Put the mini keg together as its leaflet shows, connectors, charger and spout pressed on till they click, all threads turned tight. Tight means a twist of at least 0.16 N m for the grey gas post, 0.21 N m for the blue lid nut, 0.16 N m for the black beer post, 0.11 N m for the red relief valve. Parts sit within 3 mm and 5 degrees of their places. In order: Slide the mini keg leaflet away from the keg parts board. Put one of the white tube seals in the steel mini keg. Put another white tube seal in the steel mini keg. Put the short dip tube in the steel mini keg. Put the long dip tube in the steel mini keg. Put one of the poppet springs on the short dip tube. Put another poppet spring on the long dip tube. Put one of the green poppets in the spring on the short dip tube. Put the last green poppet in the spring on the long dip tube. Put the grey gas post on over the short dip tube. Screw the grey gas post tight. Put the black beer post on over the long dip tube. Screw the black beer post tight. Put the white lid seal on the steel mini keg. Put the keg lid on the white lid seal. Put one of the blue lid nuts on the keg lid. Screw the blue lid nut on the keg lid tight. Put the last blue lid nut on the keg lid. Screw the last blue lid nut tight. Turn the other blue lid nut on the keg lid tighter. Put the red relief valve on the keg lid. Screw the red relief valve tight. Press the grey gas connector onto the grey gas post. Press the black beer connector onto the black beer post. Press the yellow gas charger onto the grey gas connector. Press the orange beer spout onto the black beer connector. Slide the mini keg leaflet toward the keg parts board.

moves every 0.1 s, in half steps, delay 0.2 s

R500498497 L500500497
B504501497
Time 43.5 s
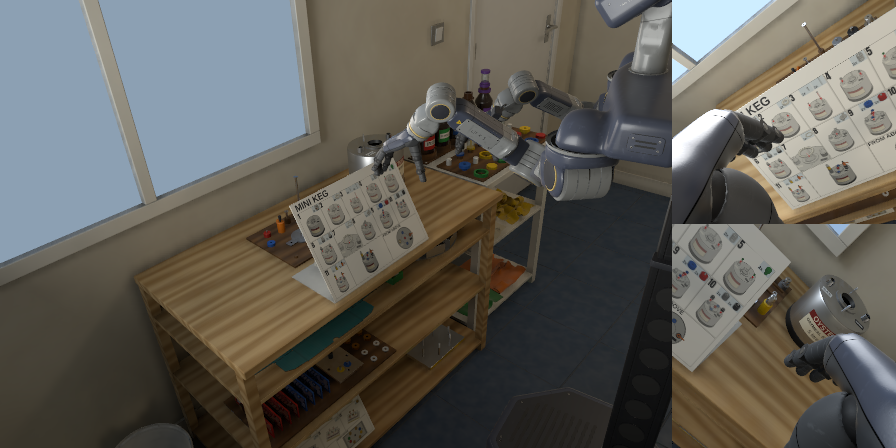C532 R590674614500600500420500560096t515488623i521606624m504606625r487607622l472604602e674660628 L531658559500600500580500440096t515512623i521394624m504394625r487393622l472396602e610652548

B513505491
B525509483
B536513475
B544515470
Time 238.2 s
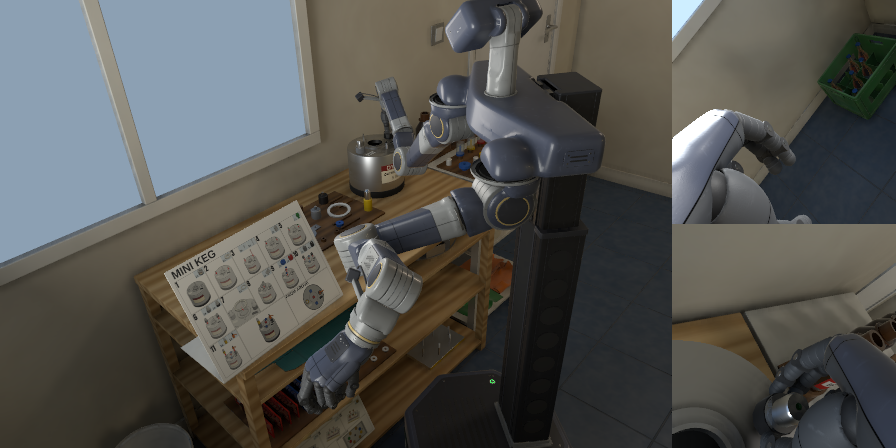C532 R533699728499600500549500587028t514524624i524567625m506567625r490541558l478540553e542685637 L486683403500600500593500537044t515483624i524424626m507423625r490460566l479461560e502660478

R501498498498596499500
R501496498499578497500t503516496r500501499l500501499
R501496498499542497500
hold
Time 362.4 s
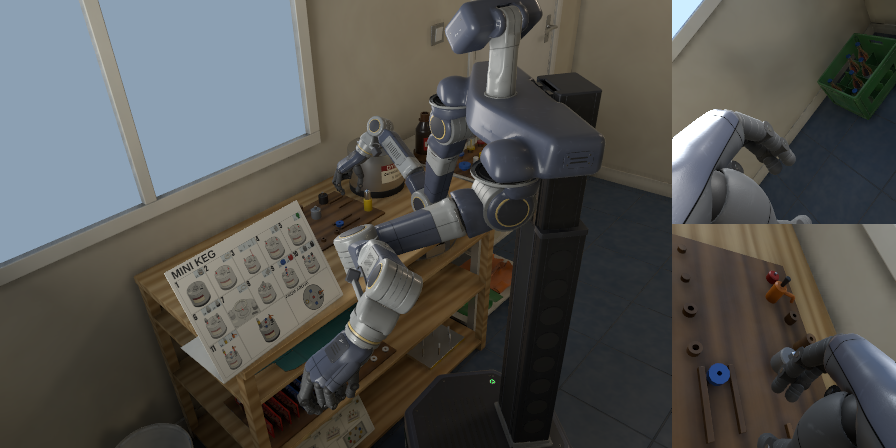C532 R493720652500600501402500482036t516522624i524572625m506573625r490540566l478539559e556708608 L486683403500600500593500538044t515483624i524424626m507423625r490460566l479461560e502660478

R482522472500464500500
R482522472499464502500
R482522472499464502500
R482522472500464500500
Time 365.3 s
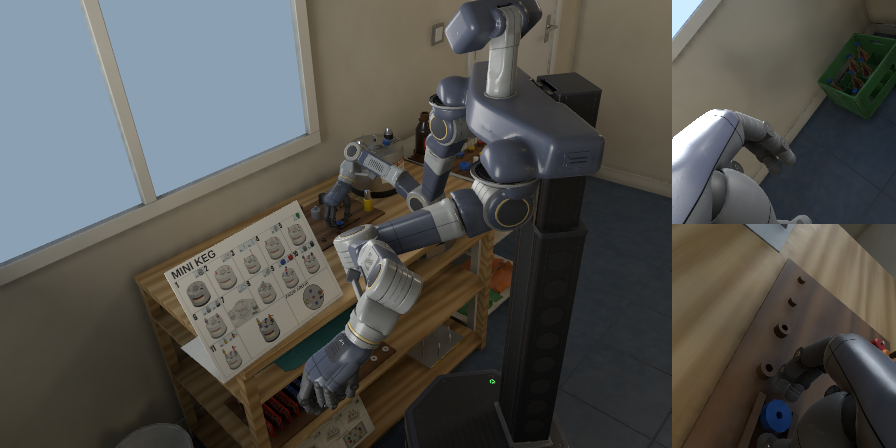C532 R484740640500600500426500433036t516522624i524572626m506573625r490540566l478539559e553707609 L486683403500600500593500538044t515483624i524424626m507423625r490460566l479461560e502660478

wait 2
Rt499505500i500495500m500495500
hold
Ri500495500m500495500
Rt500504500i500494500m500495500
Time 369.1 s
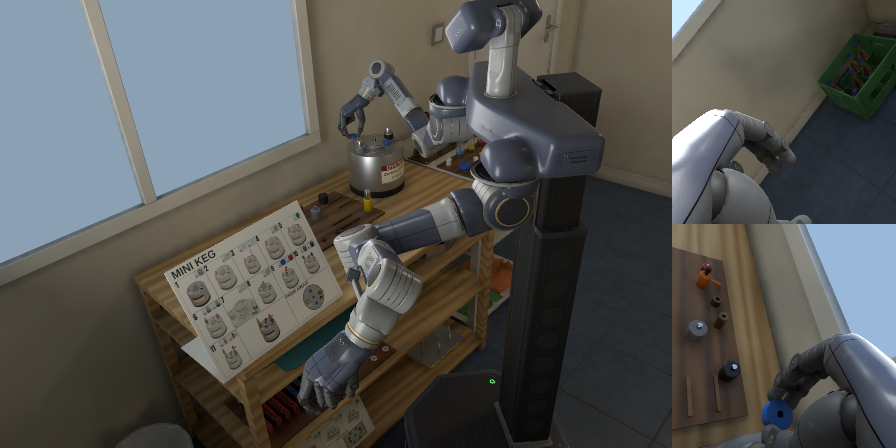C532 R501683700499600499400499494019t515529624i524562626m506564625r490542556l478542551e562673651 L486682403500600500593500537044t515483624i524424626m507423625r490460566l479461560e502660478

R532484598502534501500
R529506581502528501500
R519538555502518501500
R509548528503510499500
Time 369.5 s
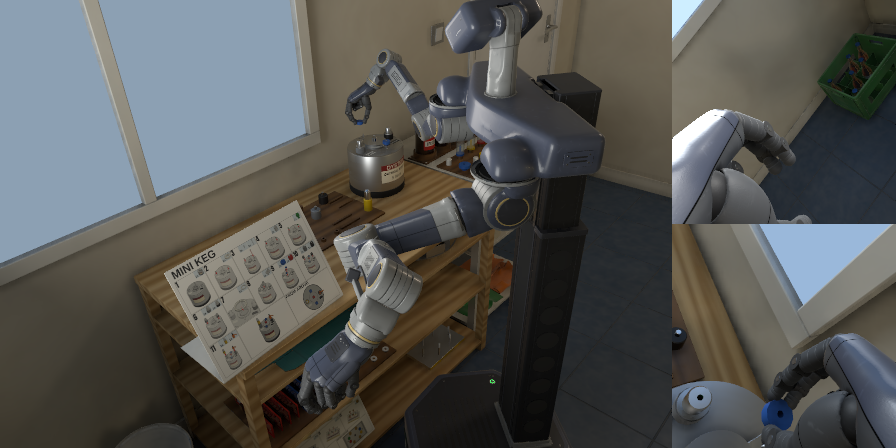C532 R508681720500600499402500518019t515529624i524562626m506564625r490542556l478542551e562662656 L486682403500600500593500537044t515483624i524424626m507423625r490460566l479461560e502660478

R505538509
R501522498
R501512498
hold
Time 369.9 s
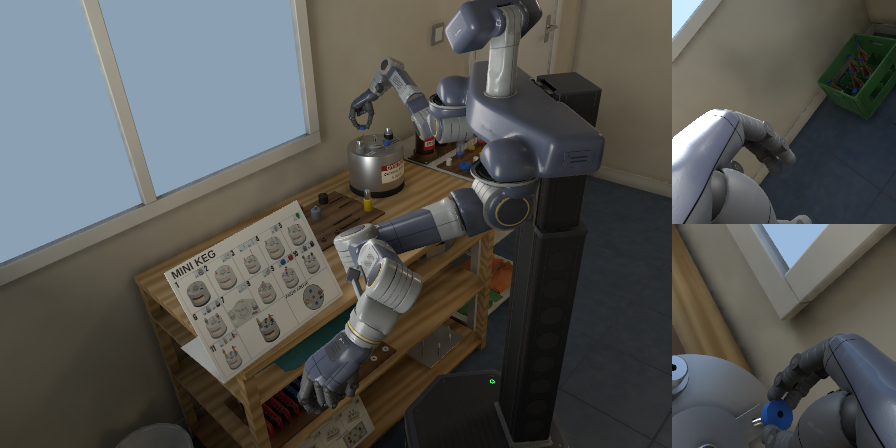C532 R509690725500600500402500522019t515529624i524562626m506564625r490542556l478542551e562664655 L486682403500600500593500538044t515483624i524424626m507423625r490460566l479461560e502660478

R502502496
hold
hold
hold
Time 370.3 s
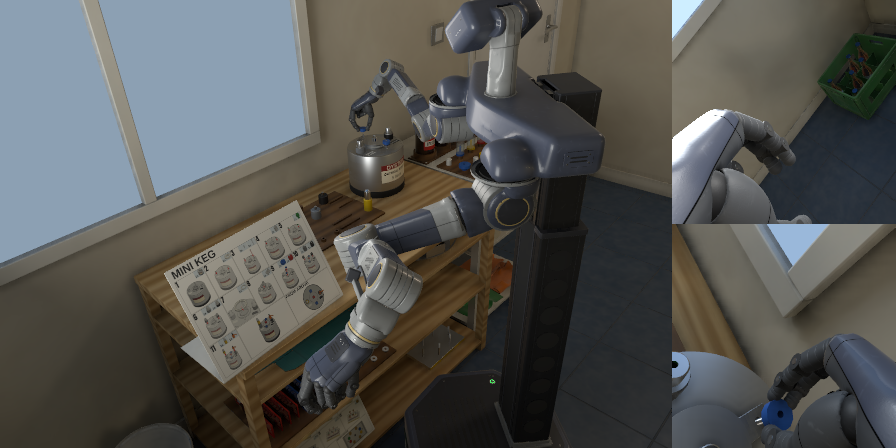C532 R509690724500600500402500522019t515529624i524562626m506564625r490542556l478542551e562665655 L486682403500600500593500538044t515483624i524424626m507423625r490460566l479461560e502660478

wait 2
R503496497
hold
R502498496
R502498496
hold
R503498499
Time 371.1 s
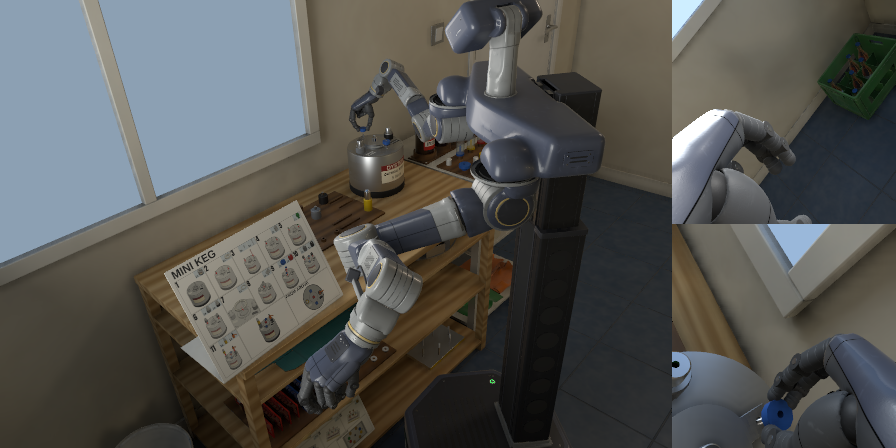C532 R509690724500600500402500522019t515529624i524562626m506564625r490542556l478542551e562665655 L486682403500600500593500538044t515483624i524424626m507423625r490460566l479461560e502660478

R503506499
R502514496
R502518496
R503516499
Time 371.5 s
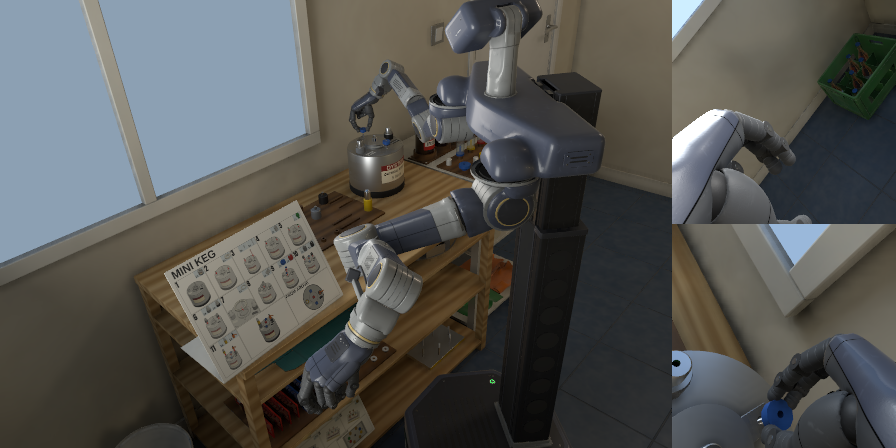C532 R509692724500600500402500522019t515529624i524562626m506564625r490542556l478542551e562666655 L486682403500600500593500538044t515483624i524424626m507423625r490460566l479461560e502660478

R503514497
R502508496
R501502498
hold
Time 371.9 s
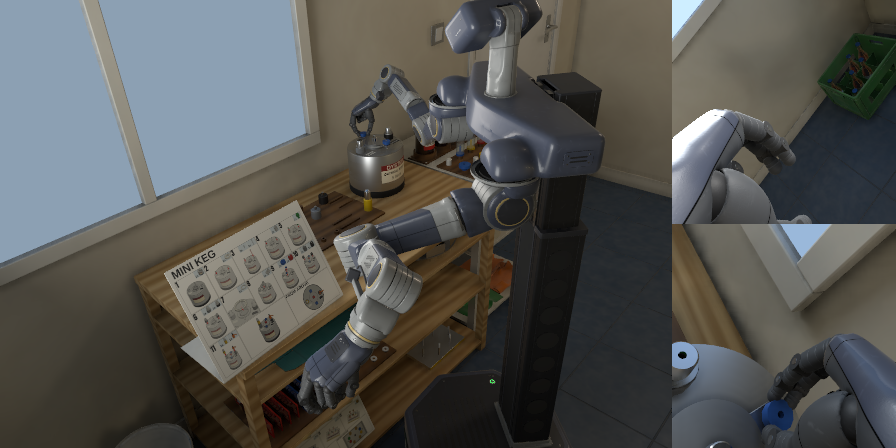C532 R509695724500600501402500522019t515529624i524562625m506564625r490542556l478542551e562667654 L486682403500600500593500538044t515483624i524424626m507423625r490460566l479461560e502660478

hold
hold
R503504499499506502500
R503504499499518502500
R503504499498552499500
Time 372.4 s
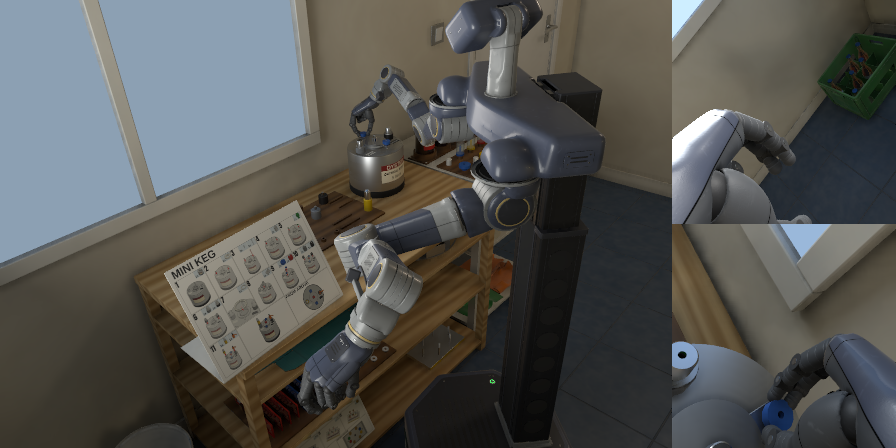C532 R509695724500600501403500523019t515529624i524562625m506564625r490542556l478542551e562668654 L486682403500600500593500538044t515483624i524424626m507423625r490460566l479461560e502660478

R503506499499588497500
R503506499500606500500
R503506499500610500500
R503504499498610499500
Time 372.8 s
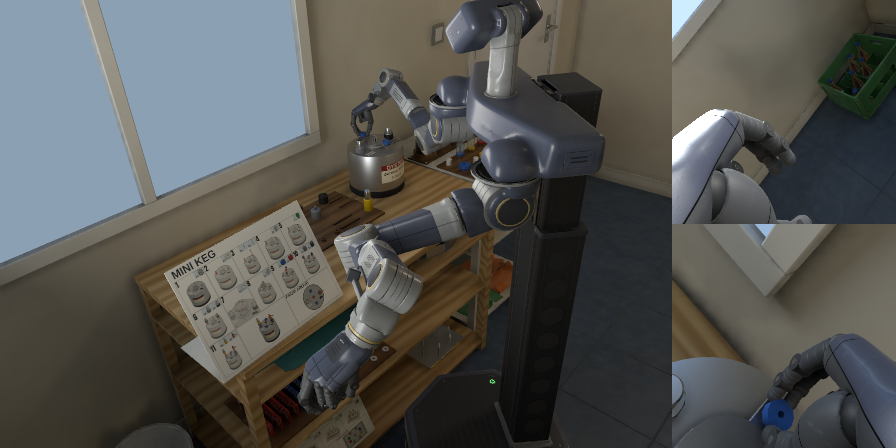C532 R509695724500600500423500564019t514529624i524562625m506564625r490542556l478542551e563679648 L486683403500600500593500538044t515483624i524424626m507423625r490460566l479461560e502660478

R505504498498612499500
R505506498500612500500e449486501
R503504497500612500500
R503504497499610497500
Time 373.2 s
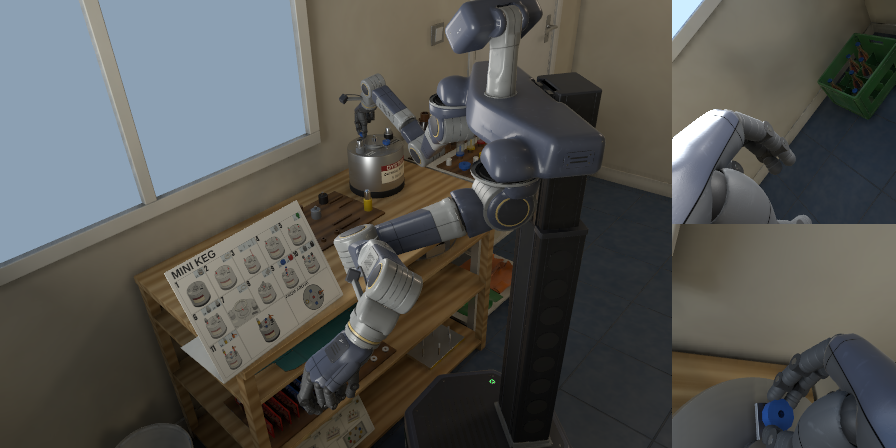C532 R508695724499600500505500600019t514529624i524562625m506564625r490542556l478542551e554680645 L486683403500600500593500538044t515483624i524424626m507423625r490460566l479461560e502660478

R503504497499606497500
R504504495499572497500
R505504494498530499500
hold
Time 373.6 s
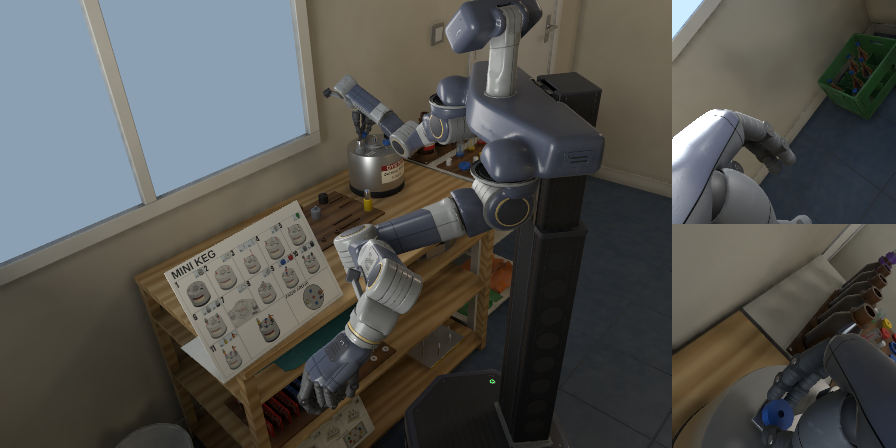C532 R509695725500600501569500573019t515529624i524562625m506564625r490542556l478542551e540668648 L486683403500600500593500537044t515483624i524424626m507423625r490460566l479461560e502660478

Rt501515496i498492497m500492497r500501500
R503498497500500500500
hold
hold
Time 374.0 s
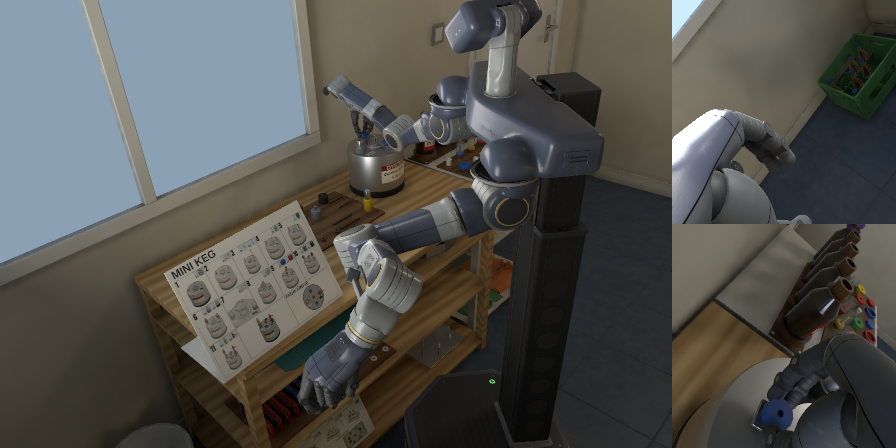C532 R509695725499600501571500571019t515529624i524562625m506564625r490543556l478542551e539667648 L486682403500600500593500538044t515483624i524424626m507423625r490460566l479461560e502660478

hold
R503498497
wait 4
R504500495500498500500t500509498i499495499m500496499
R504504495500496500500t500501500i500499500m500499500
R504504495498494499500t500499500i500501500m500501500
R504504495498486499500t500497500i500503500m500503500
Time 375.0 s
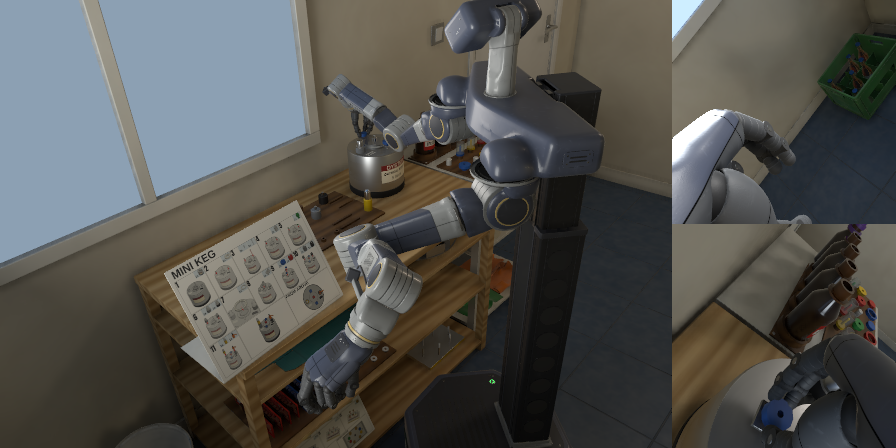C532 R509695725499600501570500572020t515528624i524563626m506564625r490543556l478542551e539668648 L486682403500600500593500538044t515483624i524424626m507423625r490460566l479461560e502660478

R503504497500450500500t499497500i500504500m500504500
R503502497500410500500t500495500i500506500m500505500r500499502l500499501
R503498497500392500500t500497500r500498504l500498504
R503496497501390503500r500497505l501497504e568540491
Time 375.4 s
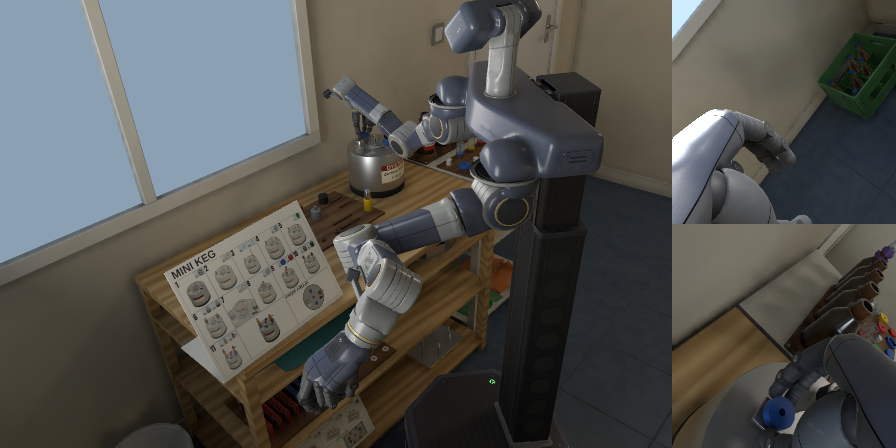C532 R509696724500600499529500596031t515524625i524569626m506570625r490542557l478541551e547676646 L486682403500600500593500537044t515483624i524424626m507423625r490460566l479461560e502660478

R503496499501390503500r500499506l501499505
R503496499502390501500
R502496501502390501500r500501503l500500503
R502496501499390502500r500500502
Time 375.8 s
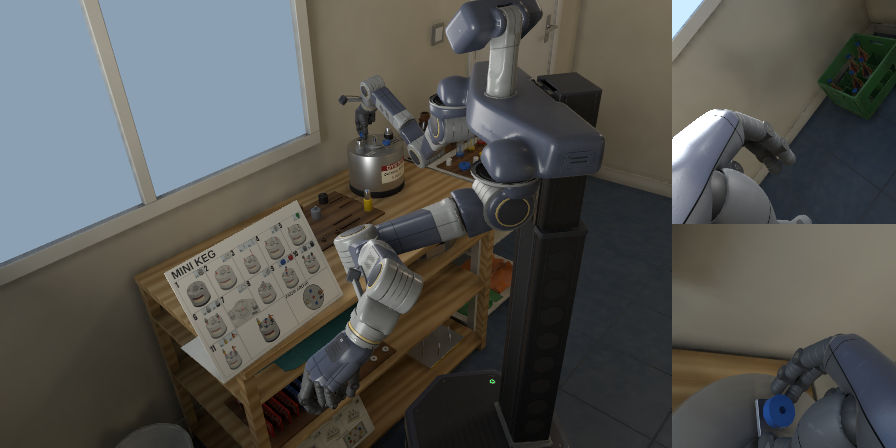C532 R509696724501600500449500586033t515523625i524571626m506571625r490541563l479540557e560682645 L486682403500600500593500538044t515483624i524424626m507423625r490460566l479461560e502660478

R503496499499394502500r500500502l500500502
R503496499501400503500
R501494498501434503500r500499501
R499494497499474502500
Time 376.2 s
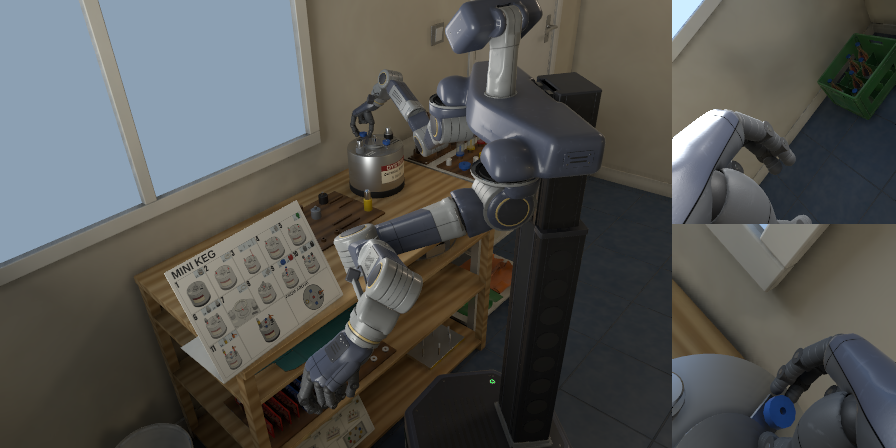C532 R509696725500600500404500527033t515523625i524571626m506571625r490541565l478539559e562671652 L486682403500600500593500538044t515483624i524424626m507423625r490460566l479461560e502660478

hold
hold
R503496499502502501500t500503500i500496500m500497500
R503498499500504500500t500506500i500494500m500495500
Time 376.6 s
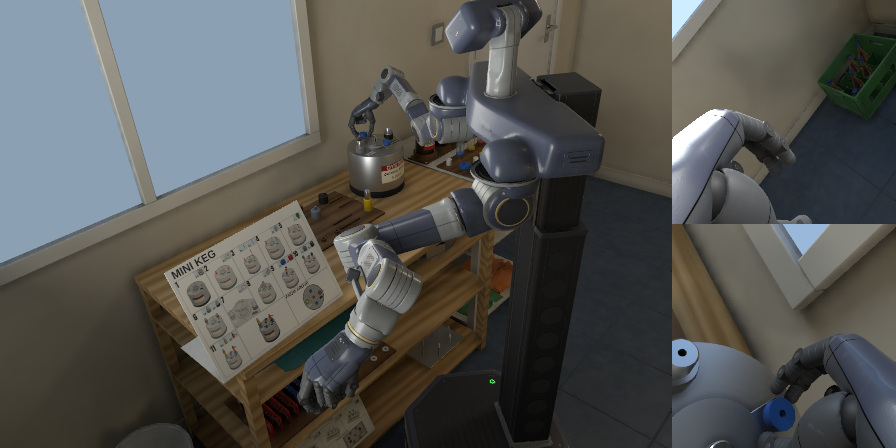C532 R509696724500600500403500522033t515523625i524570626m506571625r490540566l478539559e561667654 L486682403500600500593500538044t515483624i524424626m507423625r490460566l479461560e502660478

R503500499500506500500i500494500m500495500
R503498499500506500500t500505500i500494500m500495500
R503498497500504500500t500500499i500494500m500495500
R503498497500504500500t500502499i499498499m500499499
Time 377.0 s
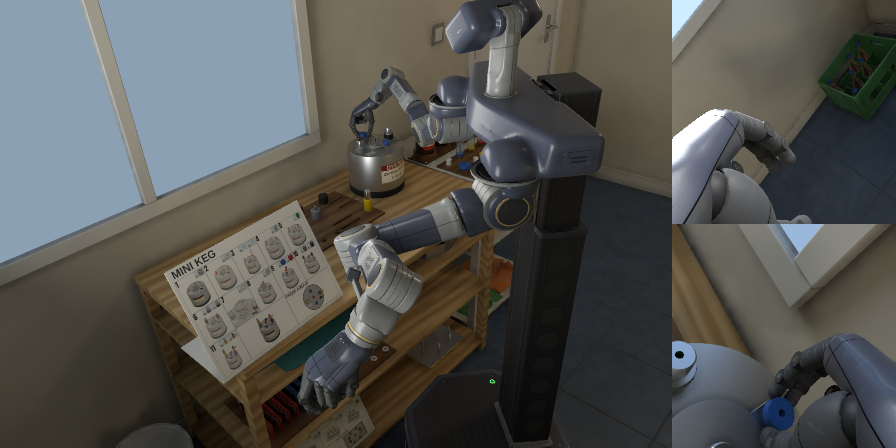C532 R509696724500600500403500526023t515528625i524565626m506566626r490540566l478539559e561668653 L486682403500600500593500538044t515483624i524424626m507423625r490460566l479461560e502660478

R503498499500504500500t501508498i499496498m500497498r500500499l501500499
R503498497500512500500t501516496i498493497m500494497r500500497l501500497
R503498497500550500500t502518495i498491497m500492497
R503498499500588500500r500500497
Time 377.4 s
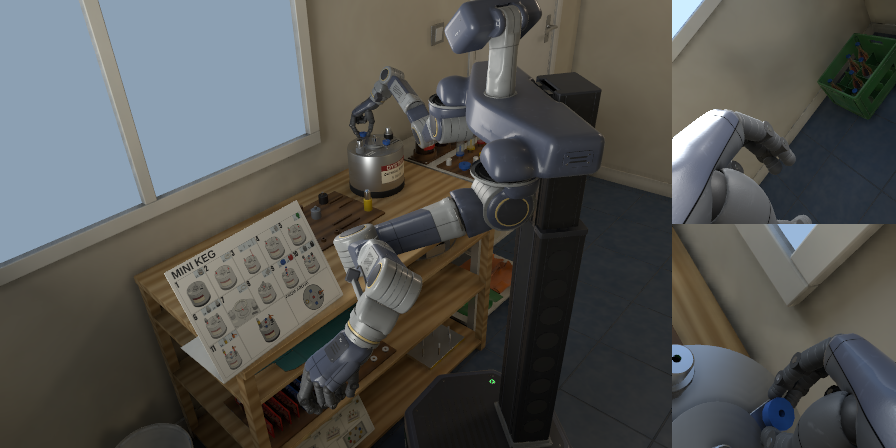C532 R509696724500600500405500531021t515529624i524564625m506565625r490540565l479540558e561670653 L486682403500600500593500538044t515483624i524424626m507423625r490460566l479461560e502660478

R503498499500604500500i499490497r500500497l501500498e501554465
R501498498500608500500l501501498
R503498499500610500500r500500497l500500498
R503498499500610500500r500501497l500500498
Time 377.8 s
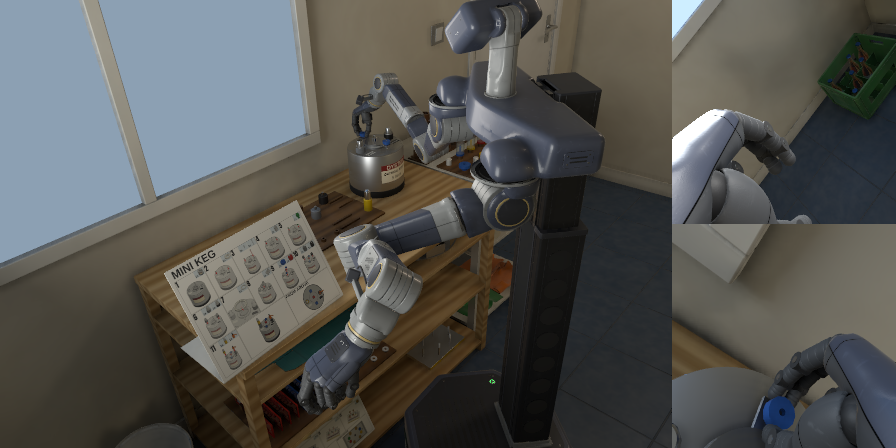C532 R509696724500600500449500586019t515530624i525563625m507565625r490540561l479540555e561681646 L486682403500600500593500538044t515483624i524424626m507423625r490460566l479461560e502660478

R503498499500610500500
R503498499500610500500r500501498l500501498e438460511
R503498499501608498500
R503496499501600498500
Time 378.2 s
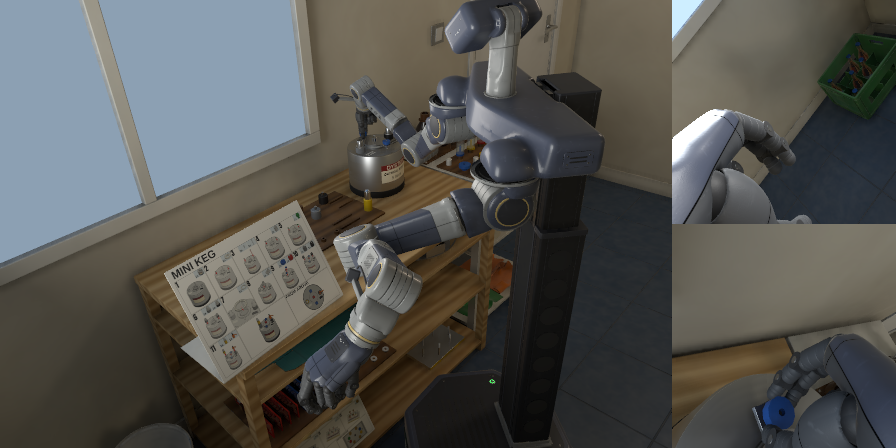C532 R509696724499600500529501596019t515530624i525563625m507564625r490541558l479540553e549678646 L486682403500600500593500537044t515483624i524424626m507423625r490460566l479461560e502660478

R503496497500566500500r500501499l500501499
hold
R503496497500504500500
Rt503516495r499501499
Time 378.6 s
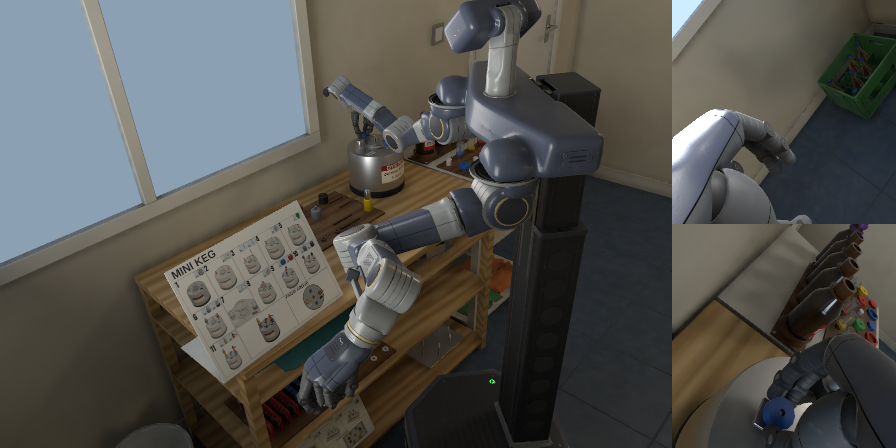C532 R509696725500600500571500570019t515530624i525563625m507564625r490541557l478541551e539668648 L486683403500600500593500537044t515483624i524424626m507423625r490460566l479461560e502660478

hold
Rt502513497i498493498m499494498
R503496497500498500500t500505499i499497499m500498499r501500500
R503496497500496500500t500499500i500501500m500501500
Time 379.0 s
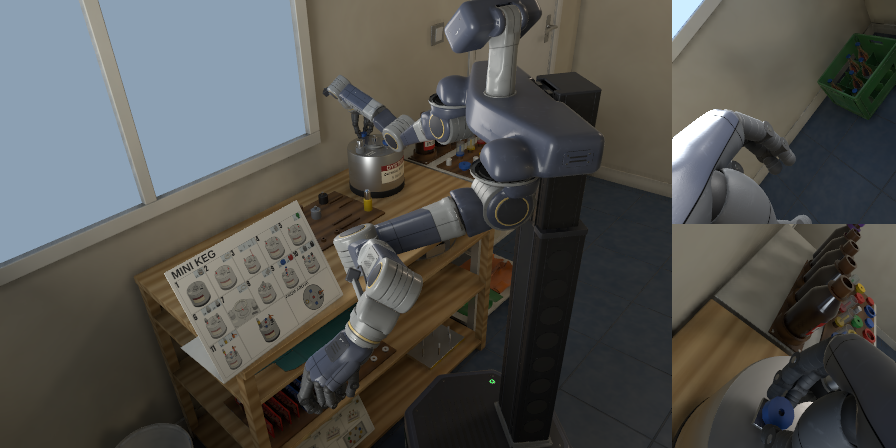C532 R509696724500600500571500570019t516529624i525563625m506564625r490542556l478542551e539667648 L486682403500600500593500538044t515483624i524424626m507423625r490460566l479461560e502660478

R503498497500494500500t500498500i500502500m501502500
R503498497502486501500t499497500i500503500m500503500
R501498498500452500500t499496500i500504500m500504500
R501498498500414500500t499496500i500505500m500504500r499499502l500500502e564558490
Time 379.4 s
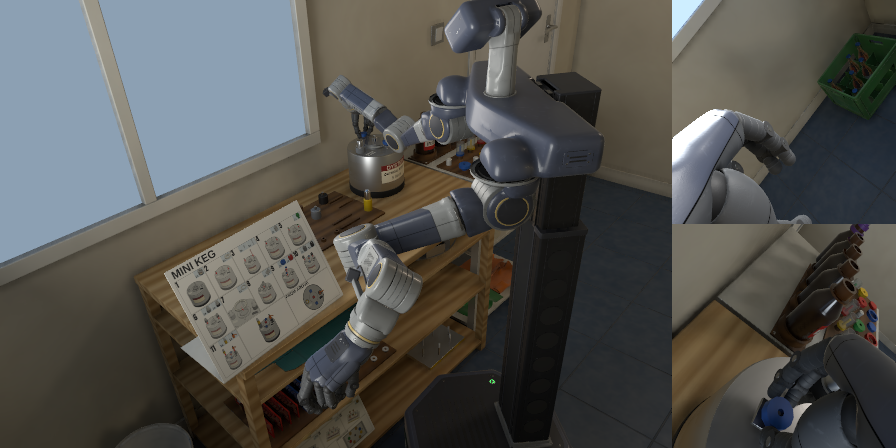C532 R509696724500600500567500574025t516527624i525566626m507566625r491542556l478542551e540669647 L486682403500600500593500538044t515483624i524424626m507423625r490460566l479461560e502660478

R503498497499394502500i499504500m500503500r499498506l500499503
R503498497499390502500i499502500r499500505
R503498499501390503500r500499503l501498505
R501498498501390503500r500500502
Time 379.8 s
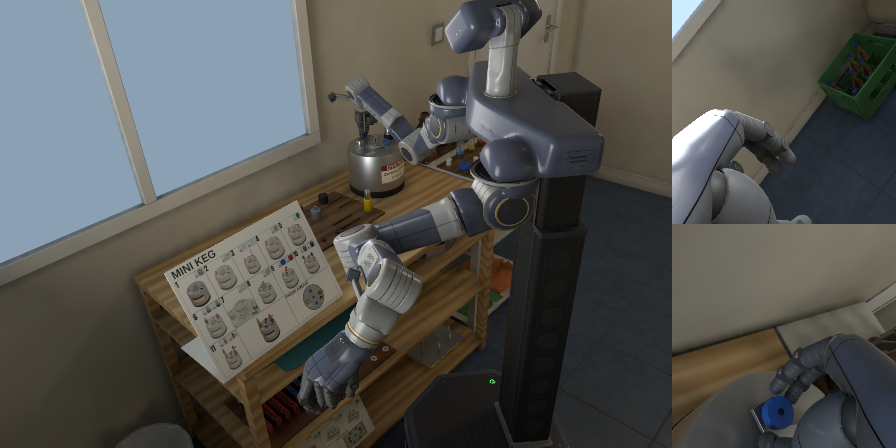C532 R509696724500600499500501600033t515523624i524571626m507570625r490541561l478541554e554681645 L486682403500600500593500537044t515483624i524424626m507423625r490460566l479461560e502660478

R501498498502390501500r500500502l501499504
R502496501501390503500r500500502l500500502
R502496501499392502500r500500502l500500502
R503496499499398502500r500500502
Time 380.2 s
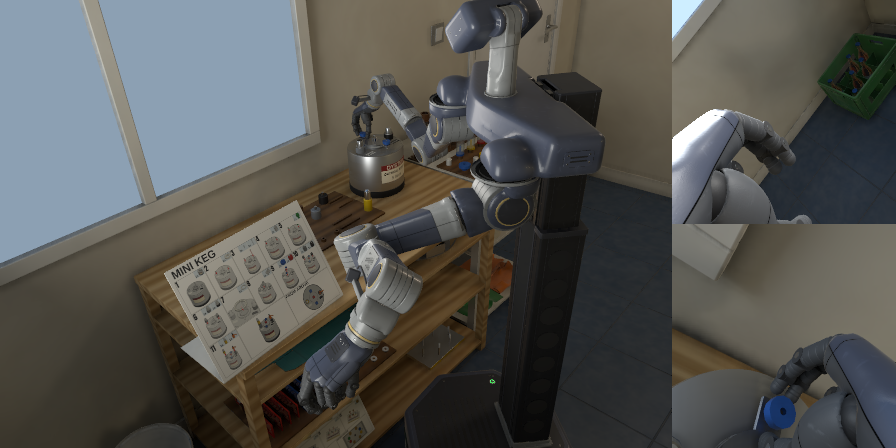C532 R509696724501600500420501560033t515523624i524571626m507571625r490540564l479539559e562679647 L486682403500600500593500538044t515483624i524424626m507423625r490460566l479461560e502660478

R502496496500430504500r500500502
R499494497500470504500
hold
hold
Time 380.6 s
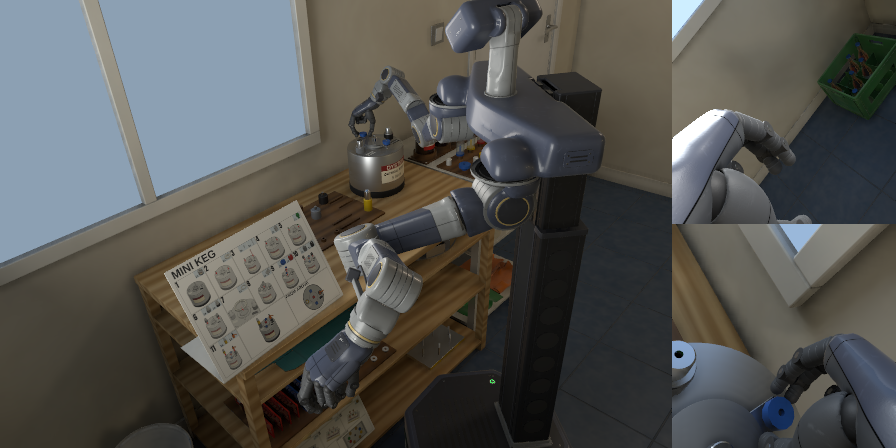C532 R509696724499600500403499522033t515523624i524571626m507571625r490540566l479539560e561668654 L486682403500600500593500537044t515483624i524424626m507423625r490460566l479461560e502660478

R503498497500504500500t500502500i500498500m500499500
Rt500505500i500494500m500495500
R503500499501504498500
R503500499500506500500t500505500i500494500m500495500
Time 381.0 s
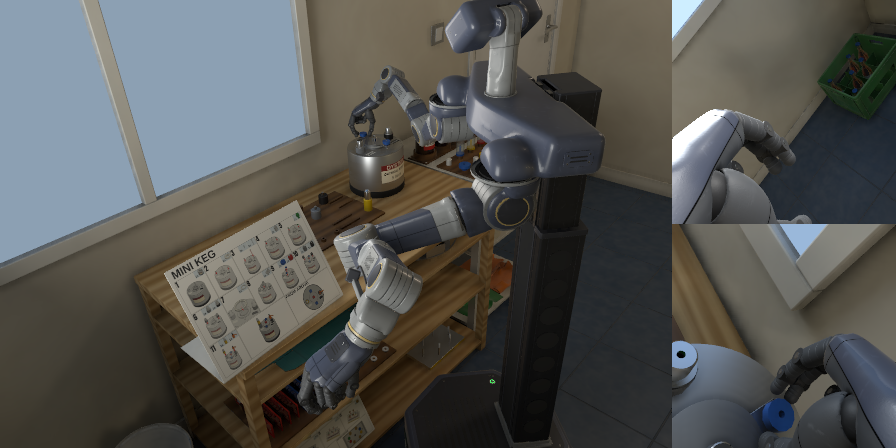C532 R509696724499600500403499523029t515525624i524569626m507569625r490540566l479539560e561668653 L486682403500600500593500538044t515483624i524424626m507423625r490460566l479461560e502660478

R501498498500506500500t500501500i500494500m500495500
R503498499500504500500t500499500i500494500m500495500e507502499
R502498496500504500500t500504499i499497499m500499499
R503498497500512500500t501512497i499496498m500498498r500500498l500500498
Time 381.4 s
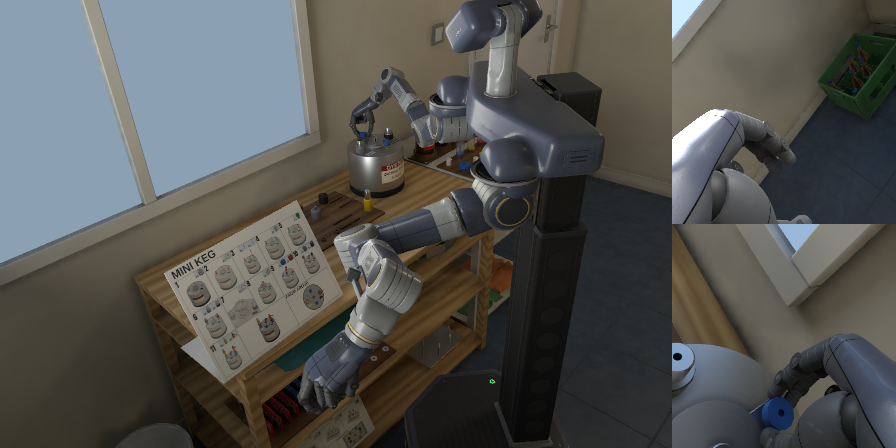C532 R509696725500600500404500527023t515526625i524563626m507564626r490540566l479539560e561669653 L486683403500600500593500538044t515483624i524424626m507423625r490460566l479461560e502660478

R505500498500548500500t502518495i498494497m499495497r500500497
R503498497500588500500t503519495i498492497m499493497l501500497
R501498498500606500500t503517495i498491497r500500497
R501498498500608500500m500492497r500500497l501501497
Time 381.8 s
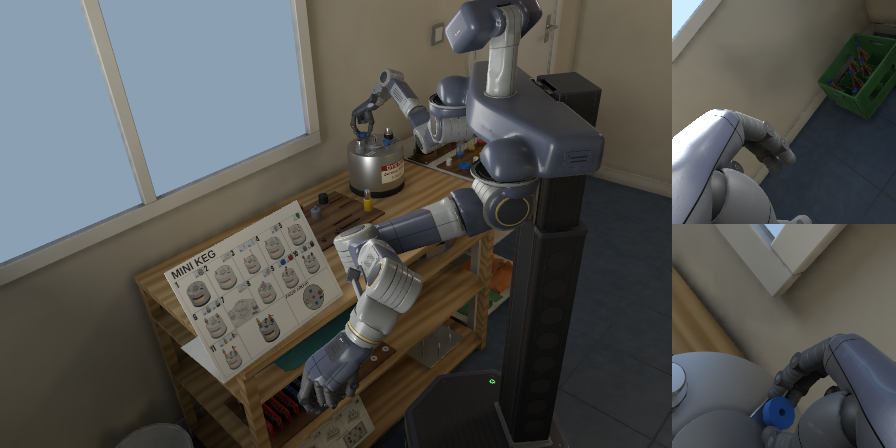C532 R509696724500600500419500559020t514529624i524564625m506564625r490540563l479539558e563677649 L486682403500600500593500538044t515483624i524424626m507423625r490460566l479461560e502660478

R501498498500610500500i499490497
R503498499500610500500r500500497l500500498
R503498499500610500500l500500498e448478507 L503500499
R503498499500610500500r500501497l500500498
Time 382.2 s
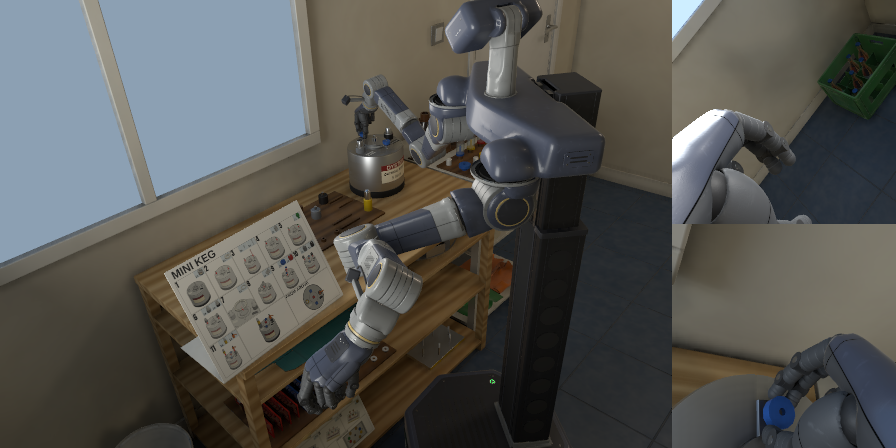C532 R509696724499600500498500600020t515529624i524564625m506564625r490540560l479540554e556682644 L486682403500600500593500538044t515483624i524424626m507423625r490460566l479461560e502660478

R503498499499608497500
R503496499499600497500r500501498l500501498
R503496497501564498500
R503496497502524501500
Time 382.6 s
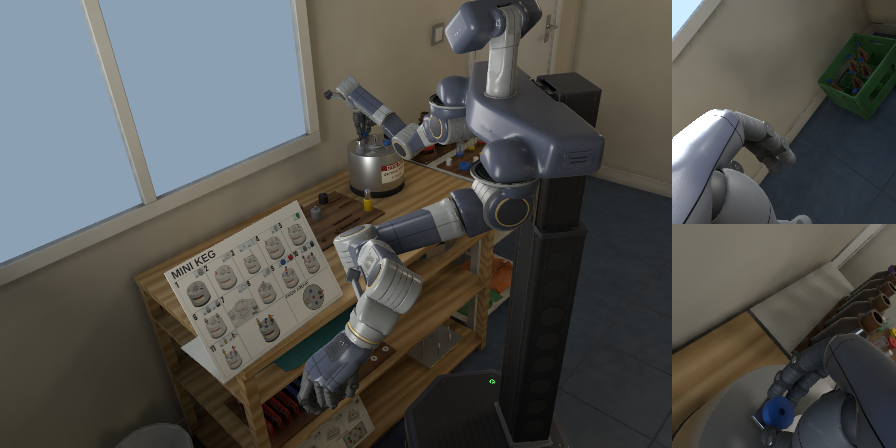C532 R509696724500600500563500578020t515529624i524563625m506564625r490541557l479540552e541670647 L486683403500600500593500538044t515483624i524424626m507423625r490460566l479461560e502660478

Rr499501499l500501499
R503496497500500500500
hold
hold
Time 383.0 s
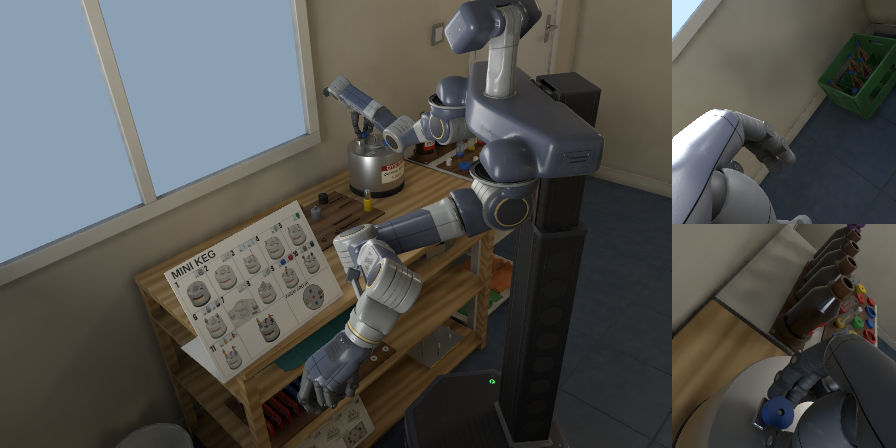C532 R509696724500600500571500571020t515529624i524563625m506564625r490542556l478542551e539668648 L486682403500600500593500538044t515483624i524424626m507423625r490460566l479461560e502660478

R503496497500498500500t501513496i498492498m500495498r500501500
R503496497500496500500t500505499i499497499m500498499
R503496499500494500500t500499500i500501500m500501500r500499500
R503498497500484500500t500498500i500502500m500502500r500499500
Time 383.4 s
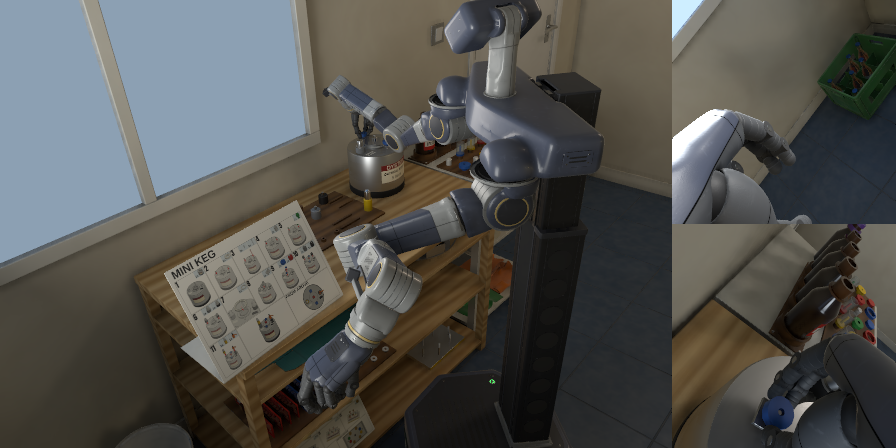C532 R509696724500600500570500572021t515528624i524563626m507564625r490543556l478542551e539668648 L486682403500600500593500538044t515483624i524424626m507423625r490460566l479461560e502660478

R503498497499448502500t500497500i500503500m500503500
R503498499499412502500t500497500i500504500m500504500e568560487
R503498499500394500500t500497500i500505500m500504500r500498502l500499501
R502498496500390500500r500499506l501498505
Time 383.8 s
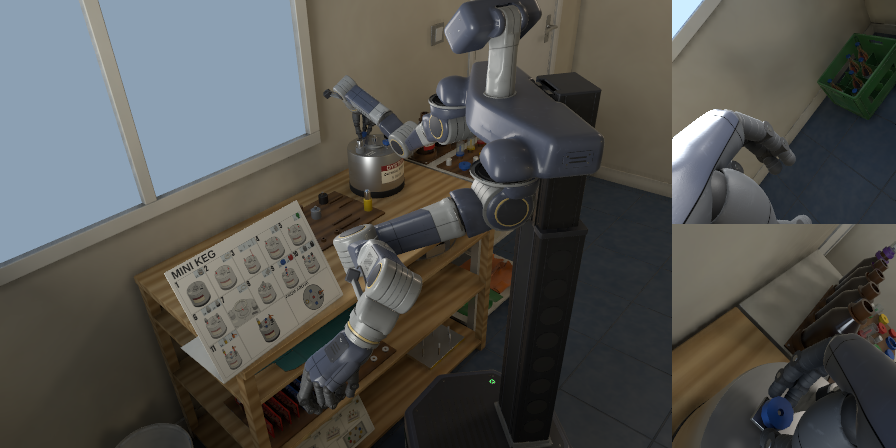C532 R509696725500600499529500596029t515524624i524568626m506568625r490542556l478542551e548676646 L486682403500600500593500537044t515483624i524424626m507423625r490460566l479461560e502660478

R501498498501390503500m500502501r500499505l500498504e559524496
R501498498501390503500l501498504
R503498499499390502500r500500502l501498503
R503496499499390502500i499500500r500500502l501499503
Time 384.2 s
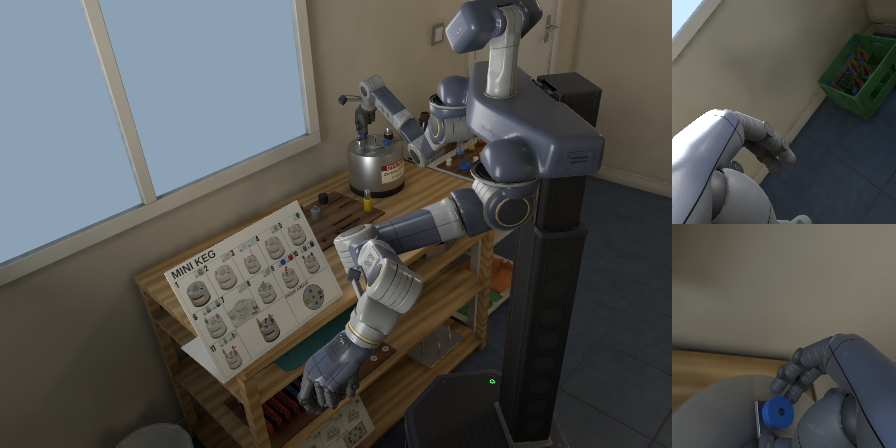C532 R509696724501600500449501586033t515523624i524571626m507571626r490540562l478539556e560682645 L486683403500600500593500538044t515483624i524424626m507423625r490460566l479461560e502660478

R501498498501392503500r500500502
R501496498500400504500r500500502
R501496498498434504500r500500502l500501501
R501496498499474502500r500500502
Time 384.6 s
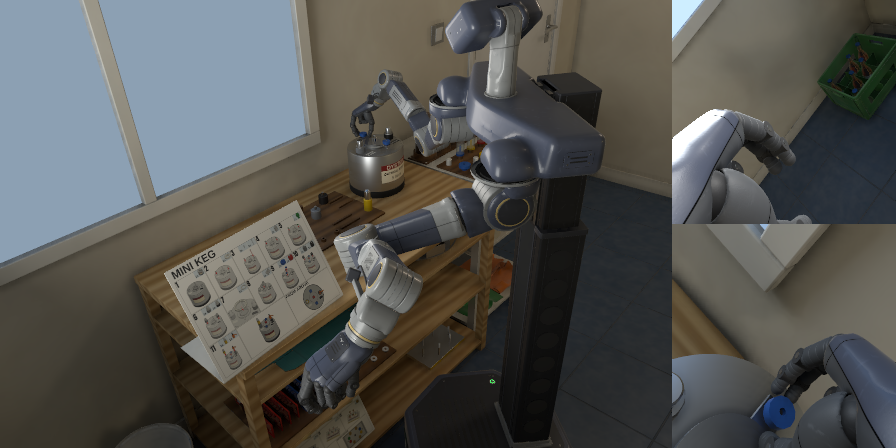C532 R509696724501600500406500534033t515523624i523571626m507571626r490540564l479538558e562671652 L486682403500600500593500538044t515483624i524424626m507423625r490460566l479461560e502660478

R502498496l500501501
R502496496502500501500
hold
R503498499
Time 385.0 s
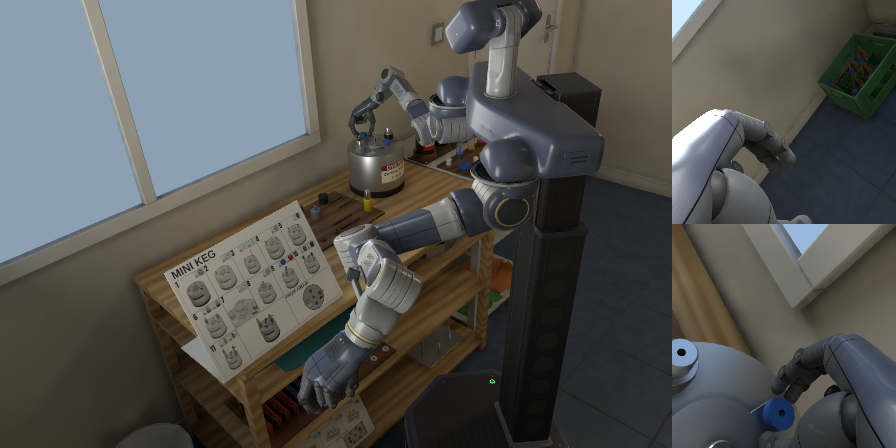C532 R509696724500600500402500522033t515523624i523571626m507571626r490540566l478539559e561668654 L486683403500600500593500537044t515483624i524424626m507423625r490460566l479460560e502660478

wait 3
R501498498
hold
hold
R503498499500502500500t500502501i500497500m500497500
R503498499500504500500t500504501i500494500m500494500
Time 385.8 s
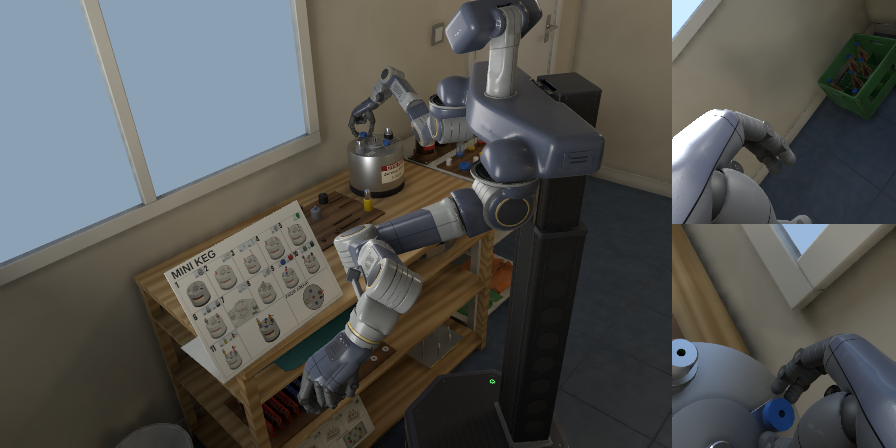C532 R509696724500600500403500522033t515523624i523571626m507571626r490540566l478539559e561668654 L486682403500600500593500538044t515483624i524424626m507423625r490460566l479461560e502660478

R501498498500504500500t500505500
R502498496500504500500t500507500i500494500m500494500
R502498496500504500500t500502500i500494500m500494500
R503498499500504500500i500494500m500499500
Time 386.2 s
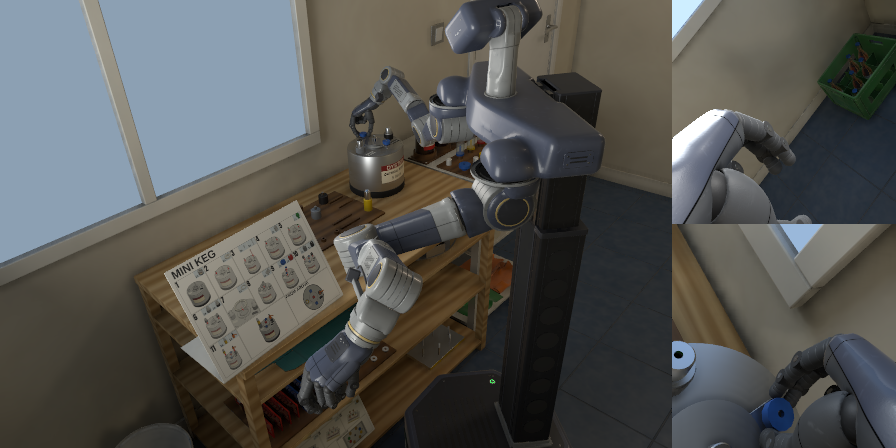C532 R509696724500600500403500526022t515527625i523564626m507564626r490540566l478539559e561668653 L486682403500600500593500538044t515483624i524424626m507423625r490460566l479461560e502660478

R503500499500506500500t501506498i500498499m500497498
R503500497500512500500t501514496i499496498m499494497r500500498l500500499
R503500497500548500500t502520494i499494497m499492496r500500497l501500497
R503498499500588500500t502515496i499494498m499492497
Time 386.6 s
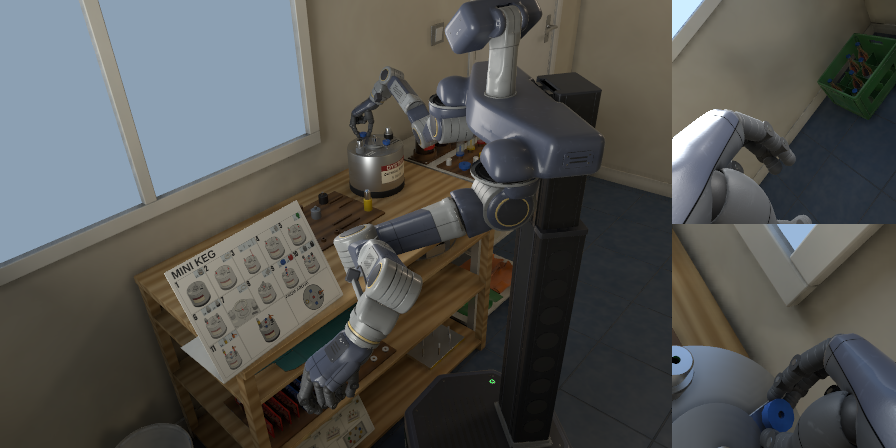C532 R509696724500600500405500531021t514528625i524562626m507564626r490540566l478539559e562670653 L486683403500600500593500538044t515483624i524424626m507423625r490460566l479461560e502660478

R503498499500606500500t502515496r500500497l501501497e501552465
R501498498500610500500t502516496i499493498m500491497r500500497
R501498498500610500500t502518495i499492498m500490497l500500498
R503498499500610500500m500490496r500500497l500500498
